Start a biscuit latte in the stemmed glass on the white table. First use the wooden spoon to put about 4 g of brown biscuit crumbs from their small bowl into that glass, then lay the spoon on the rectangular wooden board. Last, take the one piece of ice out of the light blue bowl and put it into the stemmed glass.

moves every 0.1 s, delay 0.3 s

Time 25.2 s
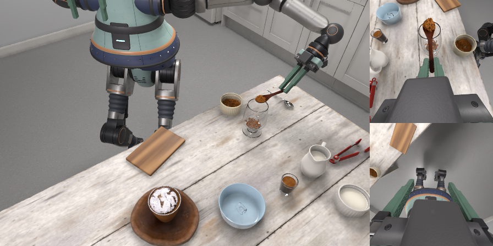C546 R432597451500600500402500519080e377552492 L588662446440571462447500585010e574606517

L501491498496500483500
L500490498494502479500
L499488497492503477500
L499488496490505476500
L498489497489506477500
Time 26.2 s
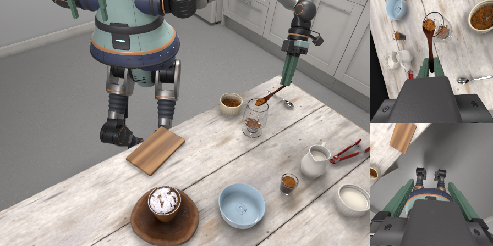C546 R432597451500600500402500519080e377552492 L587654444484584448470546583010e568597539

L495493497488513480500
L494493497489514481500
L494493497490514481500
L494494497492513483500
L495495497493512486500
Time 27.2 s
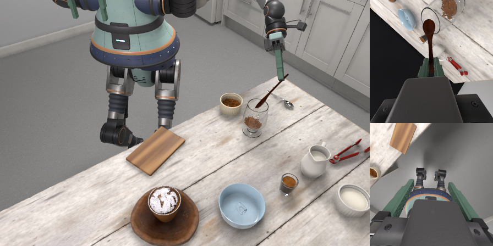C546 R432597451500600500402500519080e377552492 L582647440507561421545569557010e560603556

L501484503509488511500
L492490500509488512500
L479499496507488512500
L462509490507488514500
L447517486507487518500
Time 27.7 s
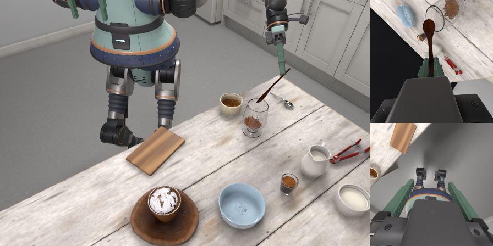C546 R432597451500600500402500519080e377552492 L582641441509568427532567567010e560596554

L440521485508487519500
L438522484508488520500
L439521484508488520500
L440521484509489520500
L439521484509490520500
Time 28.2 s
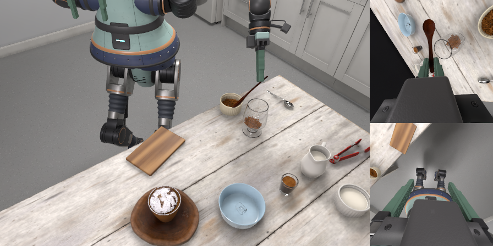C546 R432597451500600500402500519080e377552492 L560646436504579439497561579010e563584541

L439521483509491520500
L438521483509491521500
L440520483509492521500
L439520483509494521500
L440521483508495520500
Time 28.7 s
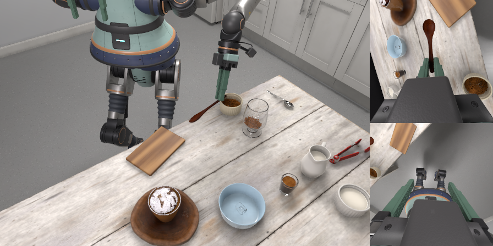C546 R432597451500600500402500519080e377552492 L527658426484586451462540584010e571592516

L445524485507496519500
L454527488505497517500
L471532492501498513500
L487534496498499510500
L496529499497500507500
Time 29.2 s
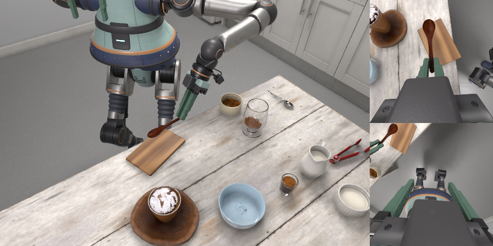C546 R432597451500600500402500519080e377552492 L496670417457582461443509582010e570617491

L499520500498500504500
L500510500
L501503500499500500500
hold
L500500500
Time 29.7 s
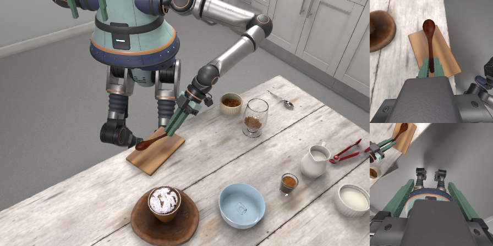C546 R432597451500600500402500519080e377552492 L487685414444573460442500581010e568625489

L500501500
L500506500
L500512500
L500514499
L500514499
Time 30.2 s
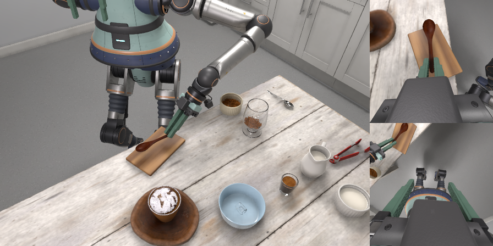C546 R432597451500600500402500519080e377552492 L488686414444572459442501581010e568625489

L500512500
L500508500500500500519
L501504499
hold
hold
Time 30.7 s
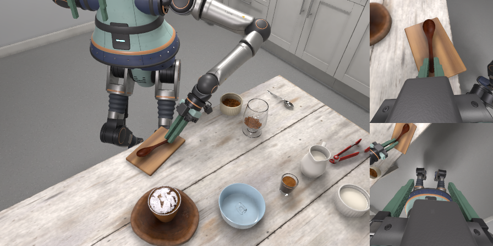C546 R432597451500600500402500519080e377552492 L488693414444572460442500581011e567629488

L499500501
hold
L500500500
hold
hold
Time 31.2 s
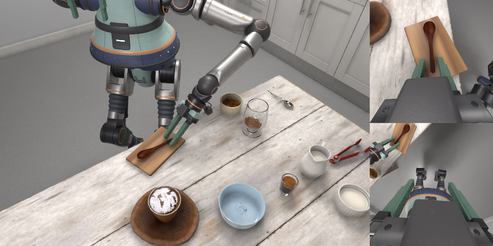C546 R432597451500600500402500519080e377552492 L488694414444572459442500581029e567629488

L500491500
L500482499500499500512
L503474496502497499500
L507471492504494499500
L514478484506489498500
L521488477507484496500
L525495470509480495500
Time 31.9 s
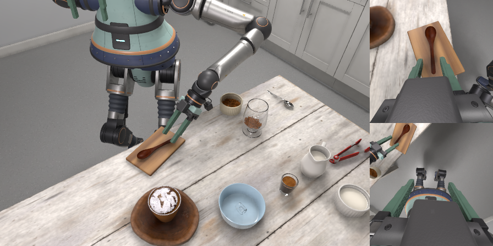C546 R432597451500600500402500519080e377552492 L488687413445573459440500580041e568626488

L528496466509476495500
L531497464508473495500
L532497465506473495500
L531496464504473496500
L531496464503472496500
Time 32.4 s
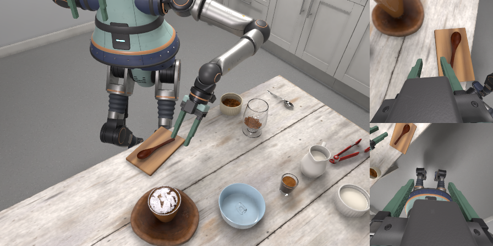C546 R432597451500600500402500519080e377552492 L499680400464582455418495557041e565628483

L531495464501472496500
L531495465499472496500
L532495465497472496500
L531495465495472496500
L530495466493473496500e478499478
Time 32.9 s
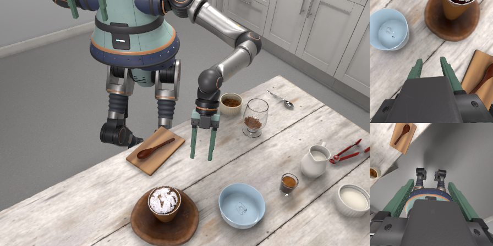C546 R432597451500600500402500519080e377552492 L517678381495587451400498508041e556634471

L530495466492474497500
L526494470492479497500
L521496476493483498500
L514497483494488498500
L509498490496493498500
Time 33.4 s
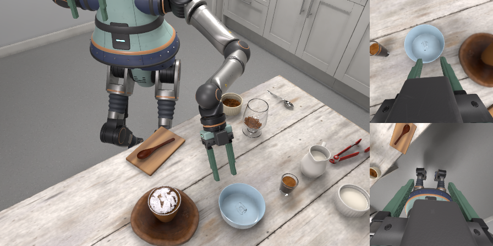C546 R432597451500600500402500519080e377552492 L534675363526582449409502458041e544634459

L504499495498497499500
L501500498499499500500
hold
hold
L501507499
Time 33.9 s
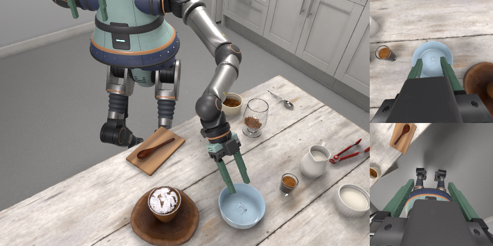C546 R432597451500600500402500519080e377552492 L541673355539577449420501441041e537634454

L503515497
L505524494
L506528493
L505528494
L504525495
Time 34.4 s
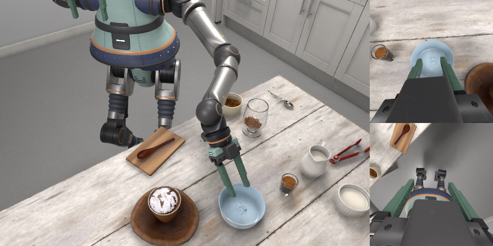C546 R432597451500600500402500519080e377552492 L542677354539577448420500441041e537635454

L503520495
L503517496
L502515497
L501513499
L500507499
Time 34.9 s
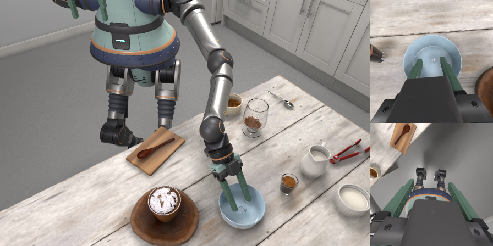C546 R432597451500600500402500519080e377552492 L544691351539577449420501441041e531639452

hold
hold
L500500501500500500478
hold
hold
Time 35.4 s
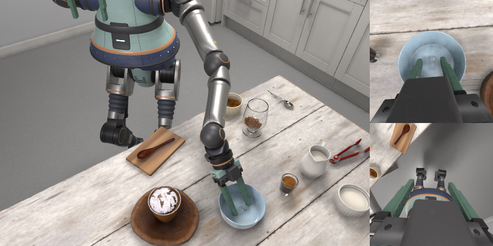C546 R432597451500600500402500519080e377552492 L545695350539576448419501441041e528640452

hold
hold
hold
L500491499500500500497
L501481500
L501469504501500501500
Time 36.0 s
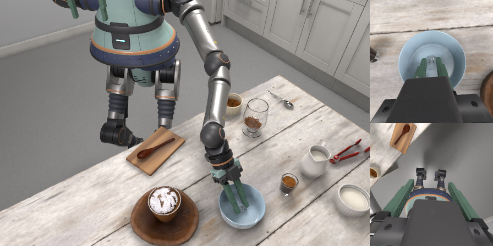C546 R432597451500600500402500519080e377552492 L545695351539576448419501441022e529640452

L502461510502500502500e521486505
L506454519504500503500
L509454528506500504500
L510455533507500505500
L510459537508500505500
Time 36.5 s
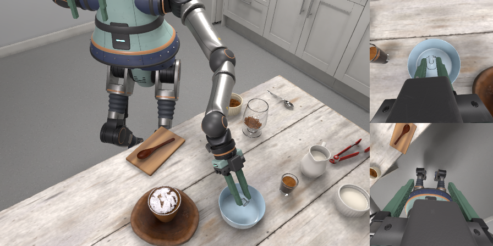C546 R432597451500600500402500519080e377552492 L545683352537578449420500441021e534636453

L512467543509500506500
L513477549511500507500
L515490554512500508500e530488529
L516499558512500509500
L516503558512500509500
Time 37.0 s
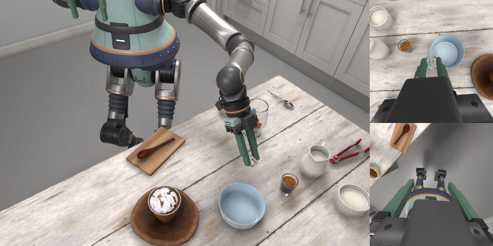C546 R432597451500600500402500519080e377552492 L550660371530586460420500441021e550628461

L515504558513500509500
L515505558513500509500
L516504558513499509500
L515503555512499509500
L513503550511500508500
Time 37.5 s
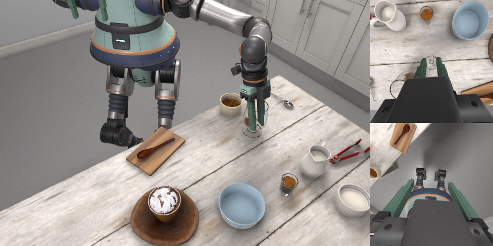C546 R432597451500600500402500519080e377552492 L558658401516596479419500441021e565622480

L509503538508500506500
L506501524505500504500
L503501511503500502500
hold
hold
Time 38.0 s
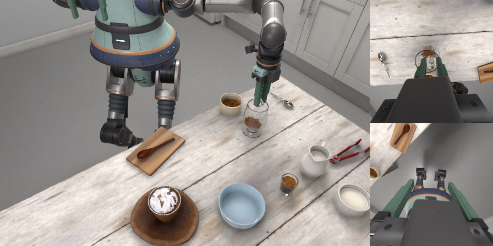C546 R432597451500600500402500519080e377552492 L564660428502600497419500441021e572606500

hold
L499506501
L499513502
L499518501
L499521500
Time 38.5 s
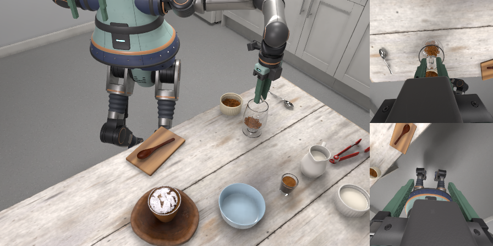C546 R432597451500600500402500519080e377552492 L565660431500600500419500441021e573604502

L499522500
L500522501
L500522500
L500522500
L500521500
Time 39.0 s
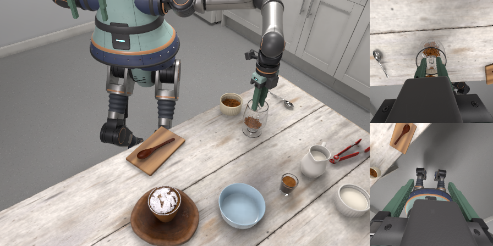C546 R432597451500600500402500519080e377552492 L565670431500600500419500441021e573604502

L500521500
L500519500
L500514500500500500505
L500507500
L500502500
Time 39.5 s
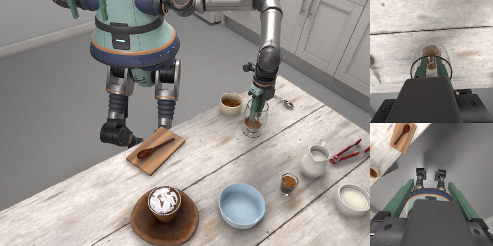C546 R432597451500600500402500519080e377552492 L565681431500600500419500441021e572606500

L500500500
hold
hold
L500500500
hold
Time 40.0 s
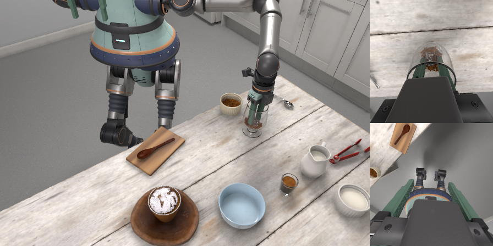C546 R432597451500600500402500519080e377552492 L565685431500600500419500441026e572607500

L500493500
L500484500
L500474500
L500467500
L500463500
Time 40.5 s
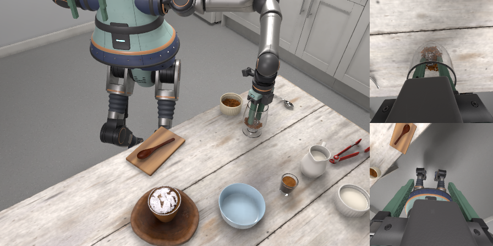C546 R432597451500600500402500519080e377552492 L565684431500600500419500441026e572607500

L500464500500500500534
L499464501
L498463503
L494461508e501500505
L490460513e501498508
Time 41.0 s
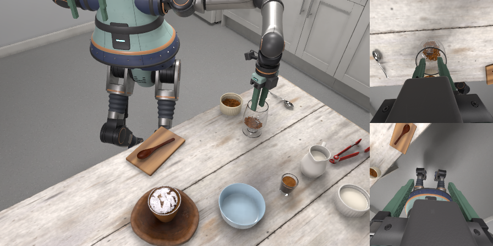C546 R432597451500600500402500519080e377552492 L564667431500600500419500441032e573603502

L491468513
L493478510
L496489505
hold
hold
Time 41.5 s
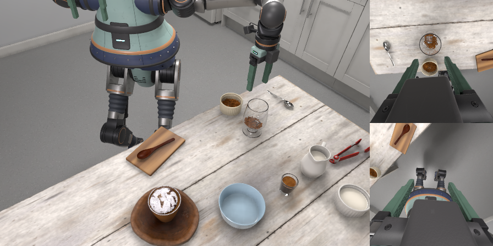C546 R432597451500600500402500519080e377552492 L561647436500600499419500441060e573602505

hold
hold
hold
hold
hold
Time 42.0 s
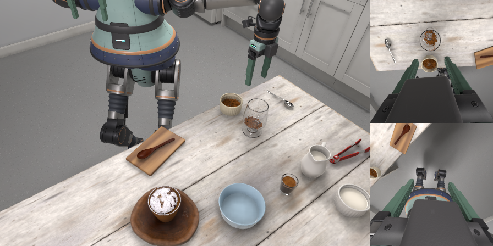C546 R432597451500600500402500519080e377552492 L560644437500600500419500441060e573602505

hold
hold
hold
hold
hold
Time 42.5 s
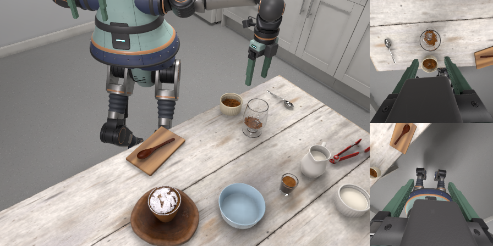C546 R432597451500600500402500519080e377552492 L560644437500600500419500441060e573602505

done
